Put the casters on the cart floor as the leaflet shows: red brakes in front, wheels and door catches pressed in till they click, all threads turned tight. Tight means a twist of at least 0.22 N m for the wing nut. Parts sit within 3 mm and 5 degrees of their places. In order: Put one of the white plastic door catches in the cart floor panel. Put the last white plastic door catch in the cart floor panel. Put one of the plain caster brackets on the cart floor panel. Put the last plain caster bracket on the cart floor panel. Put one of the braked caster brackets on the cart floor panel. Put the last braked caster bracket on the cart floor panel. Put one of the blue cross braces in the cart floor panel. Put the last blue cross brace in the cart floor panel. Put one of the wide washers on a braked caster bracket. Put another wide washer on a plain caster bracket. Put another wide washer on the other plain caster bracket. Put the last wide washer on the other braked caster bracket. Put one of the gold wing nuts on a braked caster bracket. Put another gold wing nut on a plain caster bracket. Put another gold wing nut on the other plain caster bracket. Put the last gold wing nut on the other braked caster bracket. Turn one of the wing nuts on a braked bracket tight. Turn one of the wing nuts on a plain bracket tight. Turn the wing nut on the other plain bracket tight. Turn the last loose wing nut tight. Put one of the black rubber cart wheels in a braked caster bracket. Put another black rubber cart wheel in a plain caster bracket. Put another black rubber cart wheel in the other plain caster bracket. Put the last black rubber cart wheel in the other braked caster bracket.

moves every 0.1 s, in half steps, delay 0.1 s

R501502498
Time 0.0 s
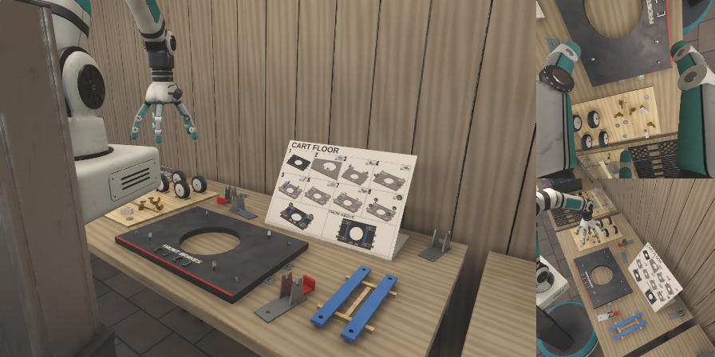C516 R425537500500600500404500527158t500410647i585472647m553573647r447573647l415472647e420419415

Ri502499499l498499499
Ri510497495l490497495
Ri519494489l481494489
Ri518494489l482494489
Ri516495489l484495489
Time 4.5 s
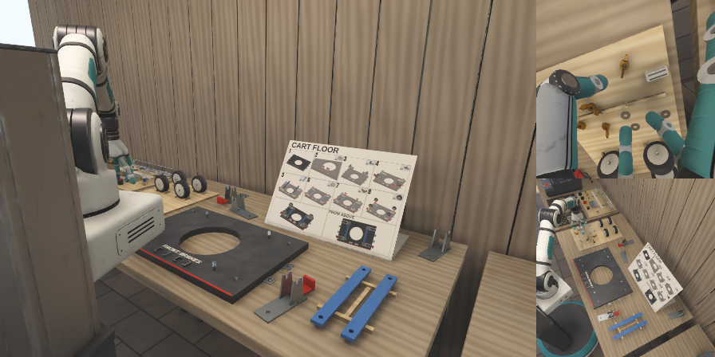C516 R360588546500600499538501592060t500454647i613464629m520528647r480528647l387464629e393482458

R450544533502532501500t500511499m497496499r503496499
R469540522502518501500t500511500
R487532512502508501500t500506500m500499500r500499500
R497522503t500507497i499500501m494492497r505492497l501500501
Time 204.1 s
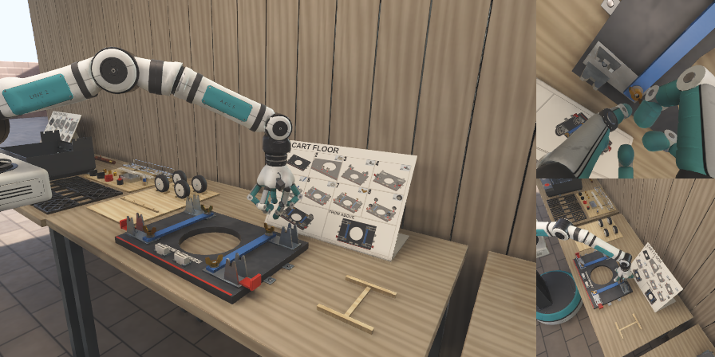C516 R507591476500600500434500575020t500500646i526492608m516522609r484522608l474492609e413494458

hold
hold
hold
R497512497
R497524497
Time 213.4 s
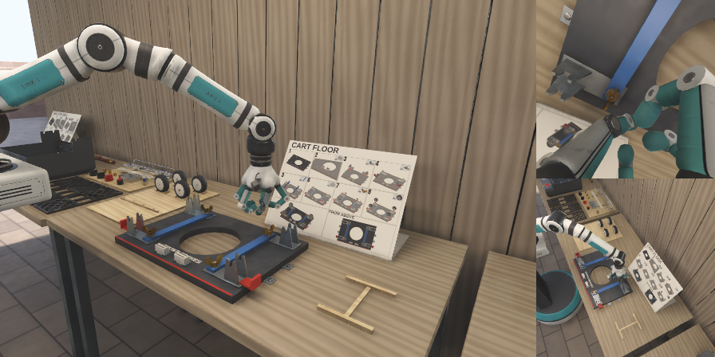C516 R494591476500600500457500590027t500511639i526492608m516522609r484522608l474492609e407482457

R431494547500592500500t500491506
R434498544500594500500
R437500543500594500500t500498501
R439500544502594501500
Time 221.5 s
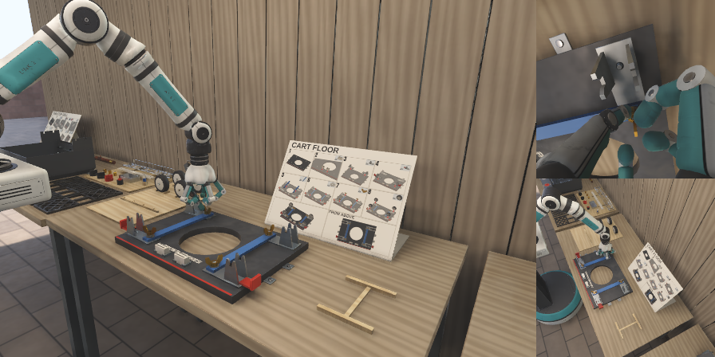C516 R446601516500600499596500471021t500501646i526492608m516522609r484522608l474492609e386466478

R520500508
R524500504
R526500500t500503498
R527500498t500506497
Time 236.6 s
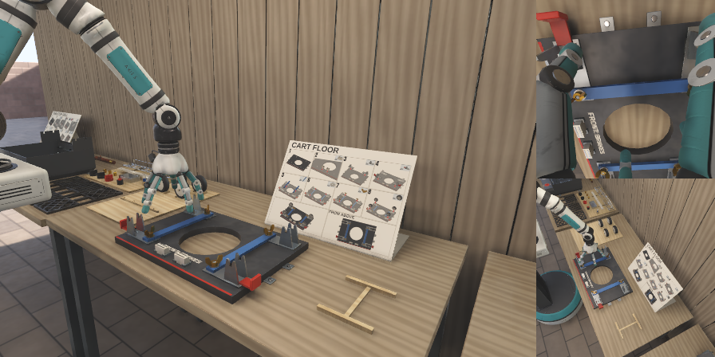C516 R429586490500600500599500489158t500411647i610464632m552572647r448572647l393465634e369447461

hold
R498498504500498500500t500508500m498497500r502496500
R497492514500496500500t500512500m496494500r505493500
R492486536500492500500t500512500i503499497m494492500r506491500
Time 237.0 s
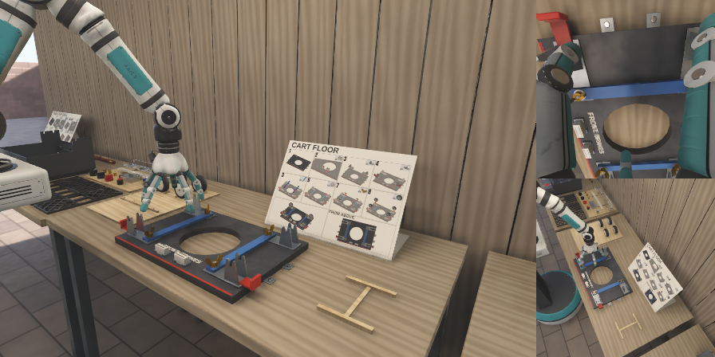C516 R429586490500600500600500490158t500414647i609465632m552571647r449571647l387464629e369447461

R486486561500488500500t500509500m494491500r506492500
R480490585500482500500t500506500m494491500r506492500
R475496602500476500500t500504500m494491500r506491500
R474498610502472501500t500504500m493491500r507491500
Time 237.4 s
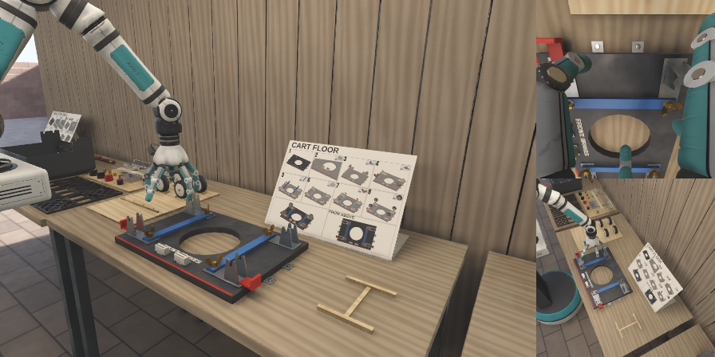C516 R426583506500600499600500501133t500426647i610465632m544560647r456560647l387464629e367447465

R474500612502472501500t500505500m493491500r507491500
R474502610502470501500t500506500m493491500r507491500
R474502610502468501500t500507500m493491500r507491500
R476502611502468501500t500508500m493491500r507490500
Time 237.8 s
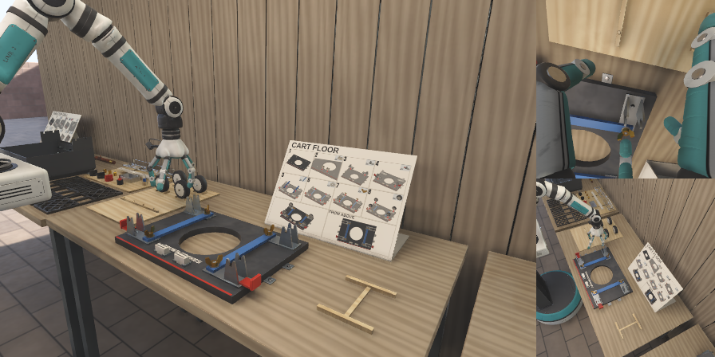C516 R420583530500600499597500524111t500433647i610464632m536550647r464550647l387464629e367451476

R474502612502468501500t500508500m493491500r507490500
R474502612502468501500t500508500m493491500r507490500
R474502610502466501500t500508500m493490500r507490500
R474502610502466501500t500509500m493490500r507490500
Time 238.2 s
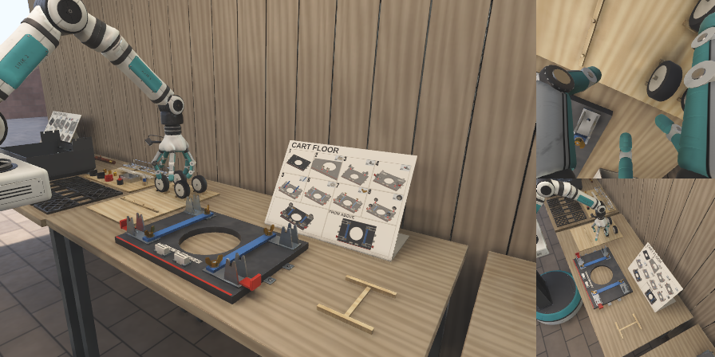C516 R414583555500600499588501547086t500442647i610464632m528539647r472538647l387464629e366458488

R474500610503468499500t500510500m493490500r507490500
R474500610501470498500t500510500m493490500r507490500
R474502610500472500500t500511500m497495500r503495500
R474502610502474501500t500511499m497495499r503496499
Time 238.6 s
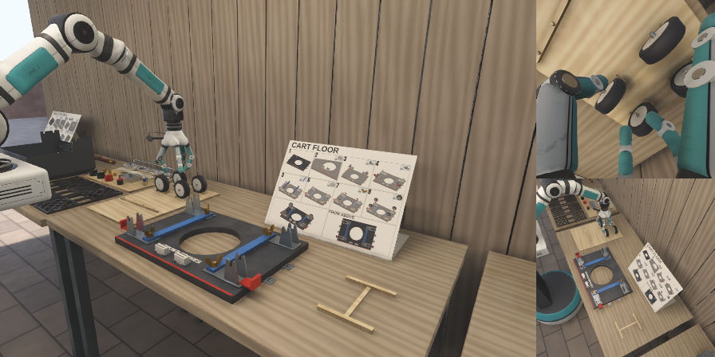C516 R409583580500600499575501567060t500454647i610464632m520528647r480527647l387464629e365469501

R477502609502474501500t500511500
R477504599502478501500t500506500m499499500r501499500
R481510579503484499500t500503499i502499498m497496499r503496499l501500501
R488514551503490499500t500502499i503499497m499499500r500499500l500499500
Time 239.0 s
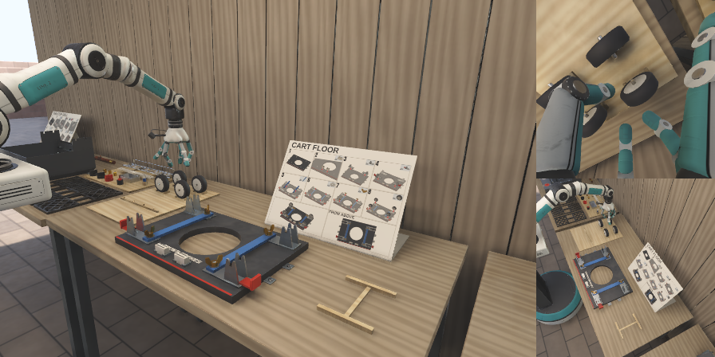C516 R404584603500600499562501579048t500465647i610464632m518525647r482525646l387464629e364486514

R495518522t500504500
R501516503t500505499i502499498m498498499r502498499l501500501
Rt500500501i503499497m500501500r500501500l500501500
Rt500501500
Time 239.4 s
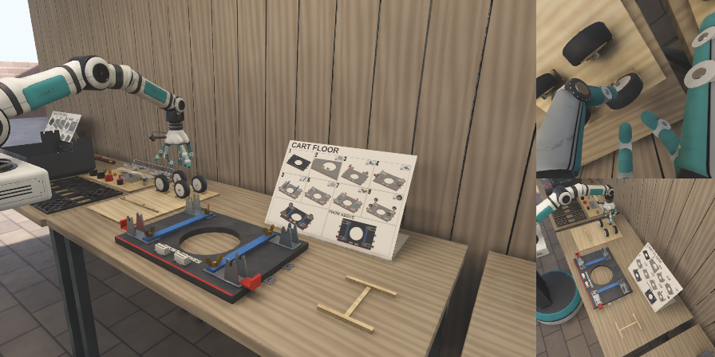C516 R403587608500600499559500581042t500470646i610464632m517523646r483523646l388463629e364495519

Ri504499496l499500499
hold
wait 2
R500498496
hold
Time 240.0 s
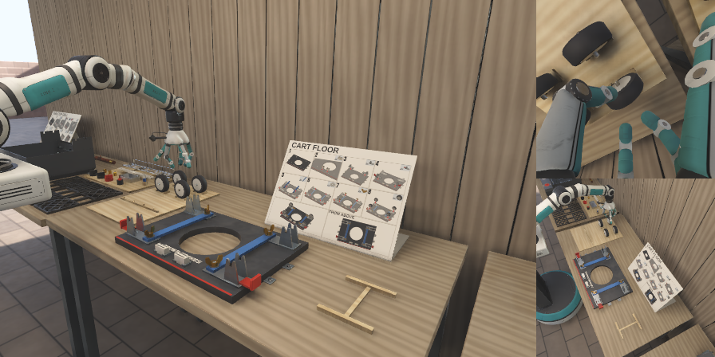C516 R403587608500600500559500581043t500470646i610464631m517524646r483524646l387463629e364494518

hold
hold
R502518494
R506536492
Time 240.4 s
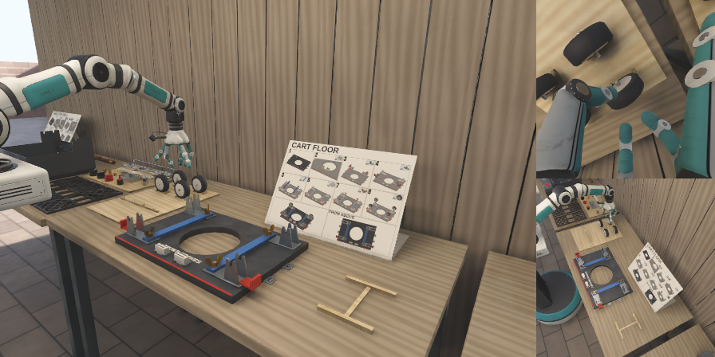C516 R403587608500600500559500581043t500470646i610464631m517524646r483524646l387463629e364494518

R505546493
R502540496
R499524497502500501500
hold
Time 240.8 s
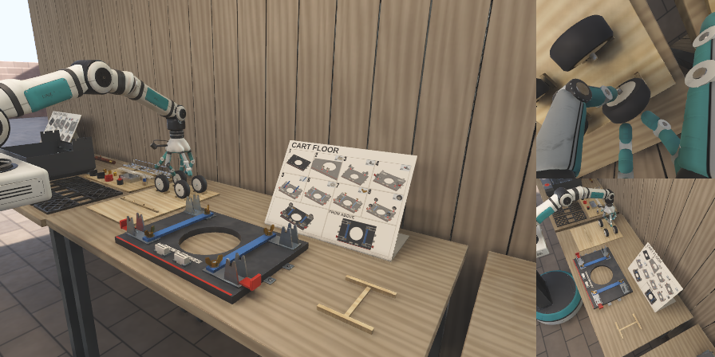C516 R403596607500600500559500581043t500470646i610464631m517524646r483524646l387463629e365498519

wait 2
Rt500501500i502499498m500499500r500500501
Rt500505500m498496500r502497500
Rt500508500m496494500r504494500
Rt500510500m494492500r506491500
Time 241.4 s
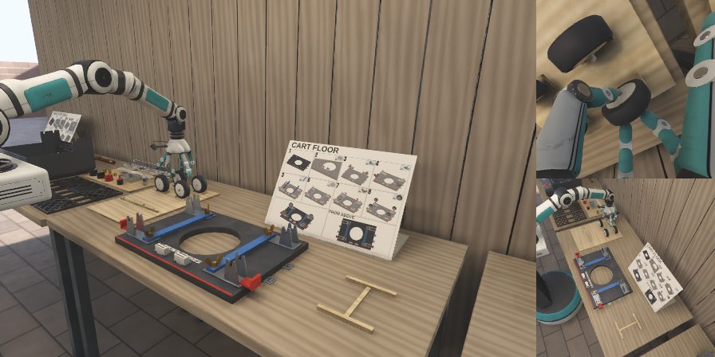C516 R403596607500600500559500581040t500473646i611464631m516522646r484523647l387463629e365498519

Rt500510500m493491500r507491500
Rt500508497i501500499m496494497r504494497l502501502
Rt500518488i498501501m490486490r510487490l505501504
Rt500528478i496502504m485479482r515479482l506502505
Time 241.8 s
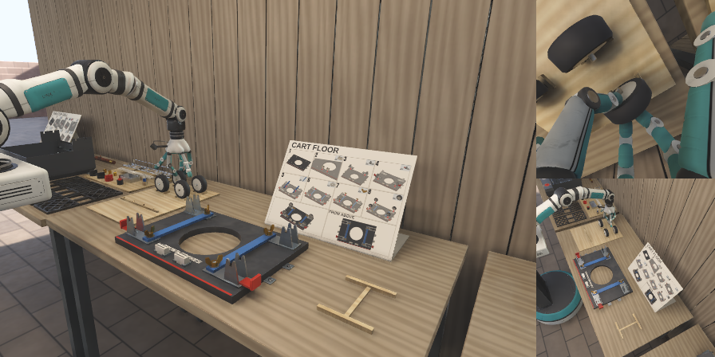C516 R403596607500600500559500581024t500480647i610464631m512516647r488517647l388464629e365498519

Rt500530477i494502505m485478482r515478482l506502505
Rt500529479i495502504m486477483r514477483l506502505
Ri495501504r513477483l506502505
Ri496501503l506502504
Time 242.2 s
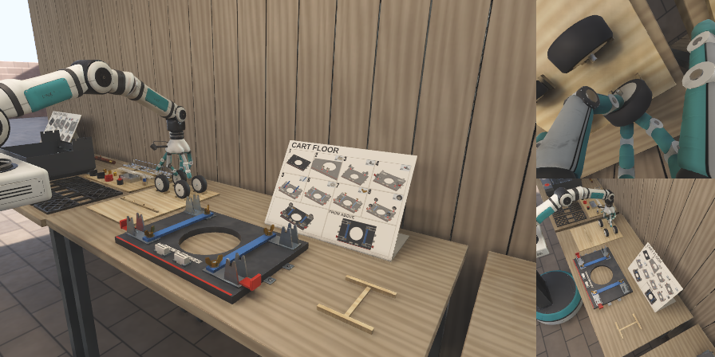C516 R403596607500600500559500581021t500482645i604467637m510516645r490516645l395466635e365498519

Ri496501502l506502504
R501498498i498501501r512476483l506502504
R501484498m487476483l507502504
R500466496l507502504
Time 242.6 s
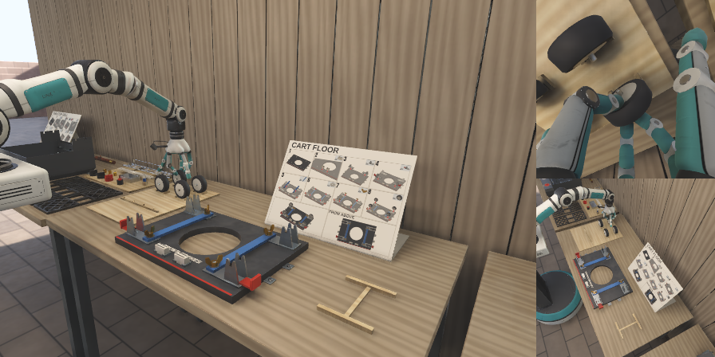C516 R403596607500600500559500581021t500482645i597469642m510516645r490516645l402468640e365498519

R498434488l507502504
R500408474
R501408444
R500424416i504498497m488476482r512476483l502501501
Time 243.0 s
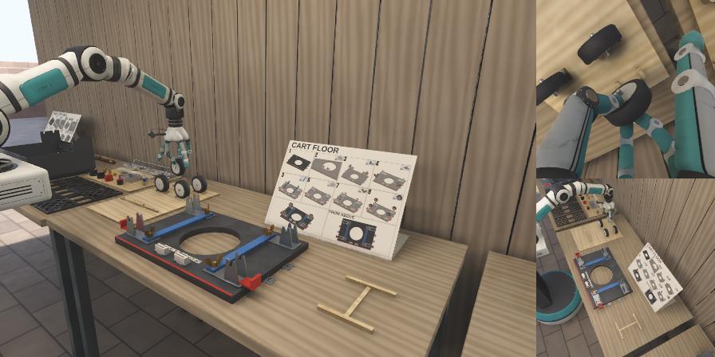C516 R403580603500600501559500581021t500482645i595469643m510516645r490516645l409470644e364488516

R501446392
R501468375
R500486368
R499494366m489475482r511476483
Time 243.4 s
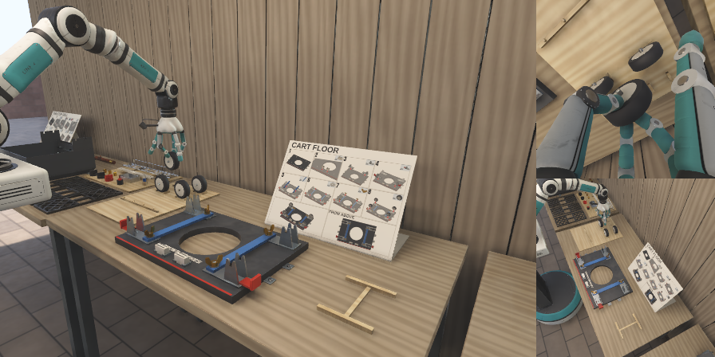C516 R403570579500600501559499581021t500482645i595469643m510516645r490516645l410471645e361465500

R500498364
R501500364
R501500366
R501500366
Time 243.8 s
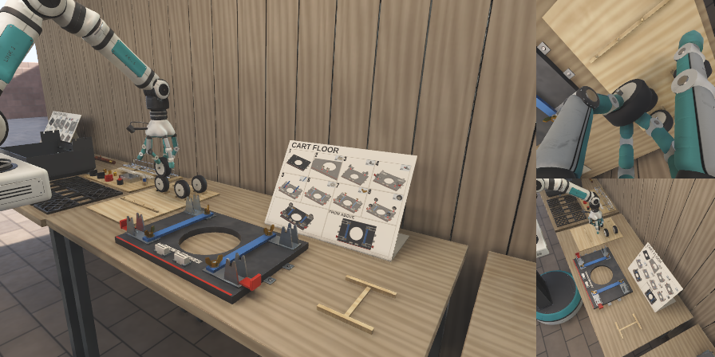C516 R403570550500600501559499581021t500482645i595469643m510516645r490516645l410471645e357450482

R499500366
R501500366m489475482r510475483
R501500366
R501502366
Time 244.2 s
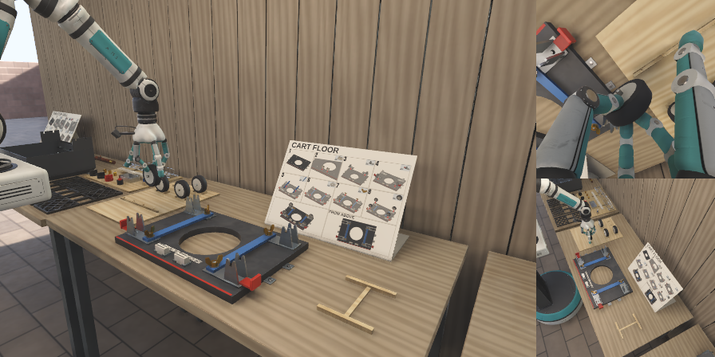C516 R403570520500600501559499581021t500482645i595469643m510516645r490516645l410471645e351442465

R500504368
R502506369
R501512382m490474482
R501520401
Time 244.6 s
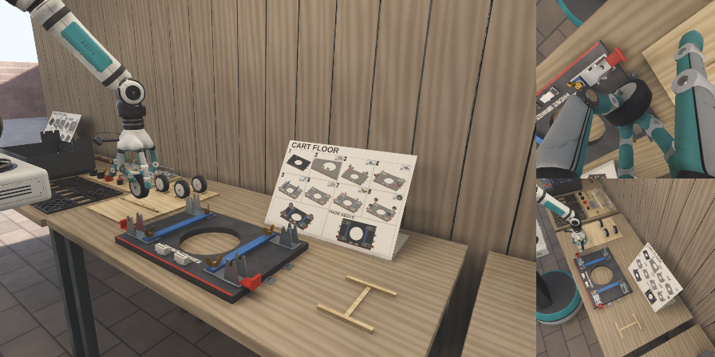C516 R403570492500600501559499581021t500482645i595469643m510516645r490516645l410471645e344438451

R502524436
R502524473
R502516494m491474483r509475484
hold
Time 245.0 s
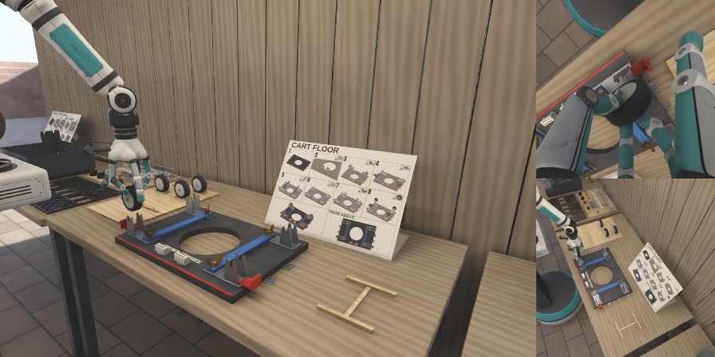C516 R403575481500600501559500581021t500482645i595469643m510516645r490516645l410471645e342437448

R501502498498502499500
hold
hold
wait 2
R499502502
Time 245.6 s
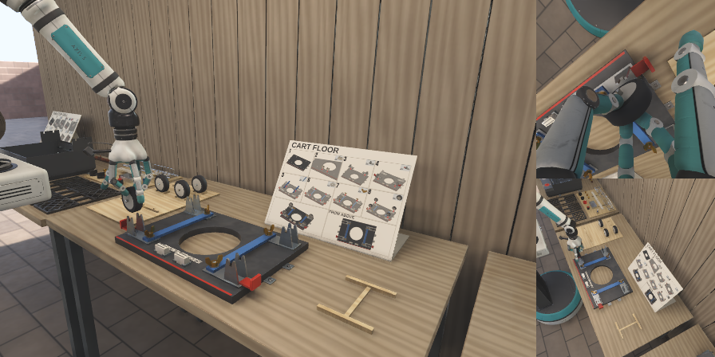C516 R403575480500600500560500580021t500482645i595469643m510515645r490515645l410471645e343437449

R501502503
hold
R500502500m491474483r508475484
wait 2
R501518498
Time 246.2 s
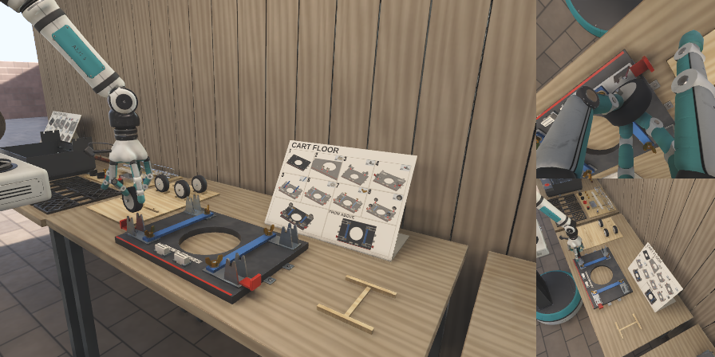C516 R403576481500600500560500580021t500482645i595469643m510515645r490515645l410471645e343437449

R501534498
R501546498
R501550498499500497500
R501548498m492474483r507475485
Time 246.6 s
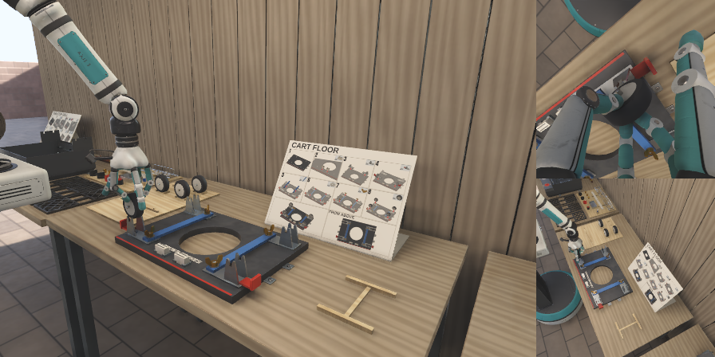C516 R403582481500600500560500580021t500482645i595469643m510515645r490515645l410471645e349439452

R498542499
R498534499
R500526500
R500520500
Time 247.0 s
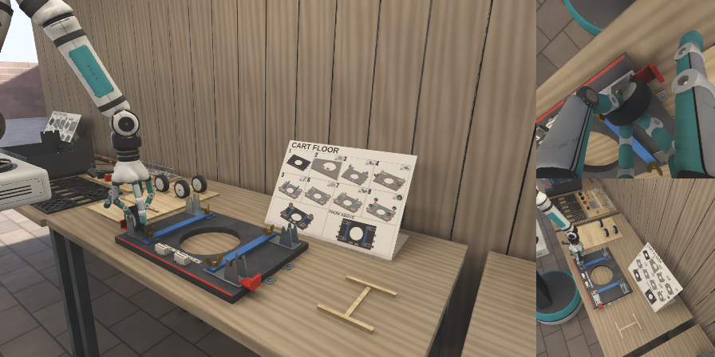C516 R403591481501600499560500580021t500482645i595469643m510515645r489515645l410471645e357441456

R500524500m485478483r515478483
R498528499
R498530499
hold
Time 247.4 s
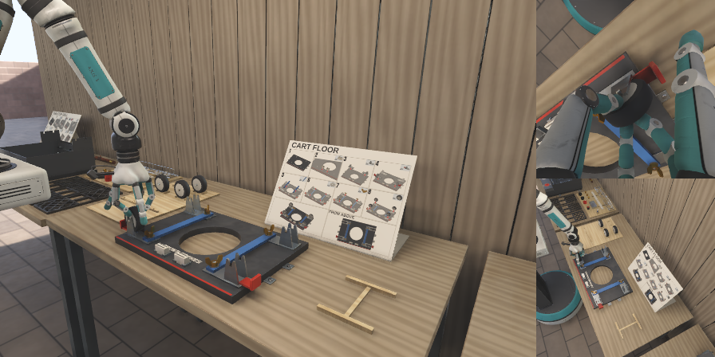C516 R404591480501600499560500580019t500482644i595469643m507516644r492516644l410471645e358442457

R500522500
R500512500
R500504500
R500498500
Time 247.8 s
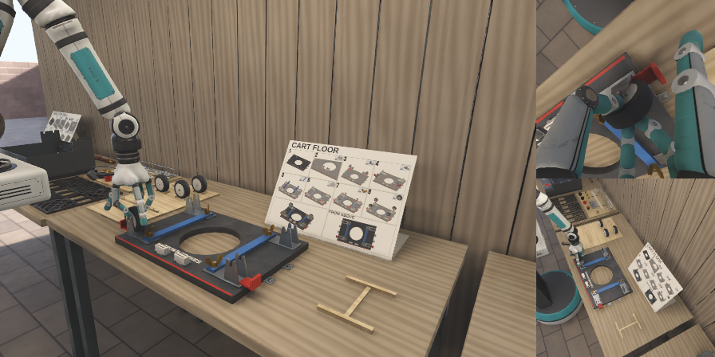C516 R404592480501600499560500580019t500483644i595469643m506516644r493516644l410471645e358442457

R500494500
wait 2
R500494500t500522486i503499498m491482488r510482488
Rt500508496i501500499m497494497r503494497
R500492500t500499500i501500500m500501500r500500499
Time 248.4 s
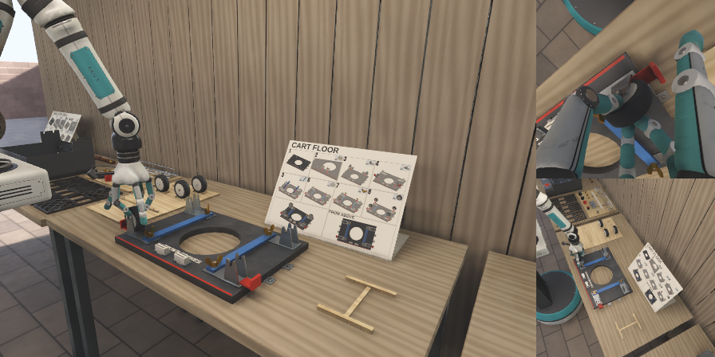C516 R404591481501600499560500580019t500482644i595469643m507516644r493516645l410471645e357441456

R500488500r500501500
R498480499t500500499i502499499m501500499r499500499
R500472504t500500499m501500500r499500500
R507464531t500497499i503499498m504503500r497503500l496499498
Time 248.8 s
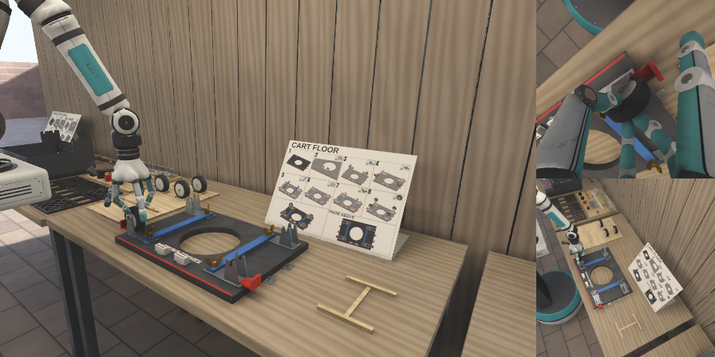C516 R404588481501600499560500580024t500479645i595469643m507518645r492518645l410471645e354440455

R514460562t500492501i507498495m507506501r494506501l490497494
R521472591i510497493m508506501r493506501l485495491
R527488608t500494501i514496489r494504501l485495490
R528498617501500503500t500497501i510497492m504502501l487495490
